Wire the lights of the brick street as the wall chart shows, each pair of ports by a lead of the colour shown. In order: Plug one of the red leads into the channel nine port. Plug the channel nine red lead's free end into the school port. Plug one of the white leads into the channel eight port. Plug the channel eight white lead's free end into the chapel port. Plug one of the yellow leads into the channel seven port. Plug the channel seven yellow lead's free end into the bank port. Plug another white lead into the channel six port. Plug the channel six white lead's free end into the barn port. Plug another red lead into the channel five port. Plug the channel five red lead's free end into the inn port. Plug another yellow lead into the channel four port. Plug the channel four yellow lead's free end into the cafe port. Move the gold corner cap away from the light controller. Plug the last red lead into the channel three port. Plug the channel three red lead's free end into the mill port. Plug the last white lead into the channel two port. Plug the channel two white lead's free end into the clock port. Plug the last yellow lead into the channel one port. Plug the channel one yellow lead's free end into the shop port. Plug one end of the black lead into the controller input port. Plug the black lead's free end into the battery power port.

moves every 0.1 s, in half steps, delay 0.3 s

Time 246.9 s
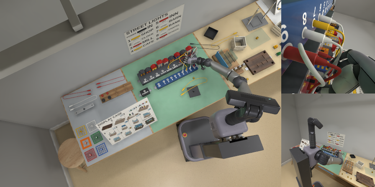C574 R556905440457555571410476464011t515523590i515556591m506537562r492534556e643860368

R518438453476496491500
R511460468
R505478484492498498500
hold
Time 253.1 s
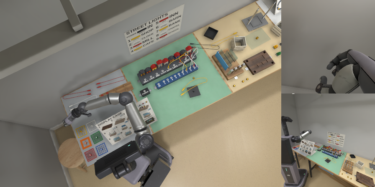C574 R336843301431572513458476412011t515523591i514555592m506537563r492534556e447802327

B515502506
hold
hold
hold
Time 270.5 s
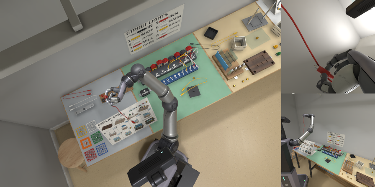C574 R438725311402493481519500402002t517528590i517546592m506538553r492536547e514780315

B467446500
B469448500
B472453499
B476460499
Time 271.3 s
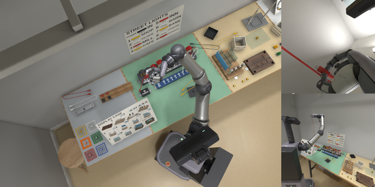C574 R484724334402493481519500402002t517528590i517546592m506538553r492536547e558780337

Rt499511495 B502498489
B504496478
B505494467
B507492456
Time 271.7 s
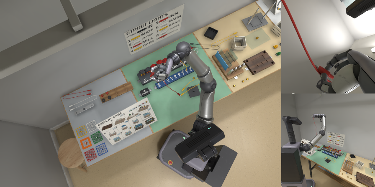C574 R488724336402493481519500402002t517528590i517546592m506538553r492536547e565780340

B508489447
B509488439
B510487432
B511486427
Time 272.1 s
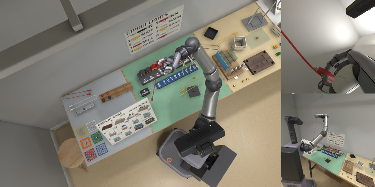C574 R499725348401493493507500400001t514528591i517546592m506538553r492536547e574780342

B512485424
B512485422
B511485421
B511485423
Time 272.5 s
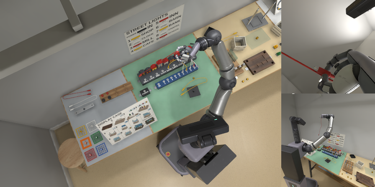C574 R521725365401493514486500401001t514528591i517546592m506538553r492536547e593780344

R498498494 B511485427
B511486431
B509488437
B508490445
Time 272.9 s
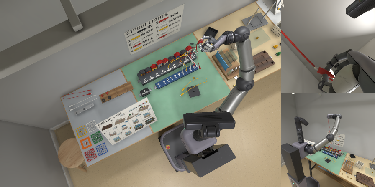C574 R550725378407493537463500407001t514528591i517546592m506538553r492536547e615780341

B507491455
B506493464
B504495475
B502498486
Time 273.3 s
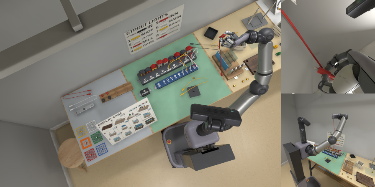C574 R575725383415493553447500415001t514528591i517546592m506538553r492536547e633780335

hold
hold
hold
hold
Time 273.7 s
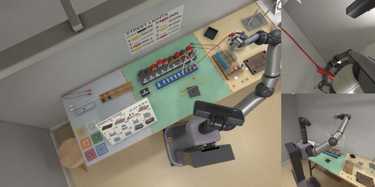C574 R584725384419493558442500419001t514528591i517546592m506538553r492536547e639780331

hold
hold
hold
hold
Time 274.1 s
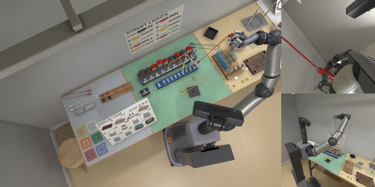C574 R583725384419493558442500419001t514528591i517546592m506538553r492536547e639780331

hold
hold
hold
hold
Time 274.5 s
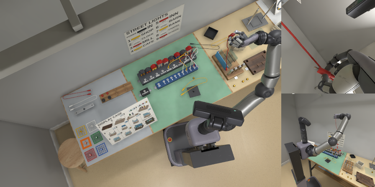C574 R583725384419493558442500419001t514528591i517546592m506538553r492536547e639780331

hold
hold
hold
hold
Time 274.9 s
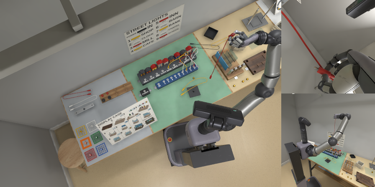C574 R583725384419493558442500419001t514528591i517546592m506538553r492536547e639780331

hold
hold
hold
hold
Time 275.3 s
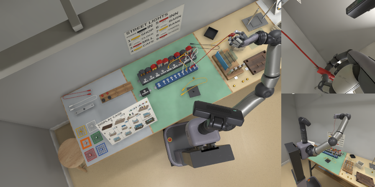C574 R583725384419493558442500419001t514528591i517546592m506538553r492536547e639780331

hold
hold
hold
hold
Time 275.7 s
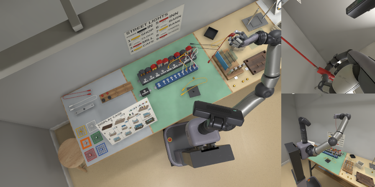C574 R583725384419493558442500419001t514528591i517546592m506538553r492536547e639780331

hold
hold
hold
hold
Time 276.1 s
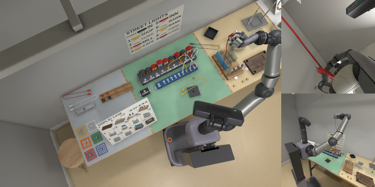C574 R583725384419493558442500419001t514528591i517546592m506538553r492536547e639780331

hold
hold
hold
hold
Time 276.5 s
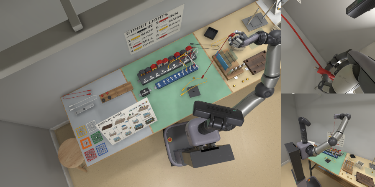C574 R583725384419493558442500419001t514528591i517546592m506538553r492536547e639780331

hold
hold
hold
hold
